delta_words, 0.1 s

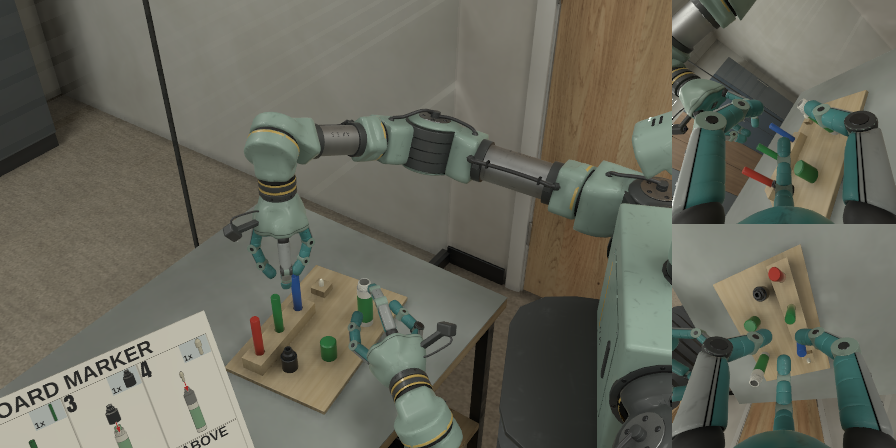R -128 839 956, -2 99 -12, -17 12 98, 31, tips 0 -24 146, 20 12 147, -20 12 147. L 21 864 894, -26 -9 96, 87 40 28, 54, tips 0 35 147, 30 -17 147, -30 -17 147. Base. Camera 995, -3 61 79, 100 5 0

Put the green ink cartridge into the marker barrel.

R left 12 down 9 near 2 tipaway 5 ccw 1 open 1t500500500i500500500m500500500 L left 1 down 30 away 35 ccw 8 tipright 17 close 1t500501501i500500500m500500500 B500500500
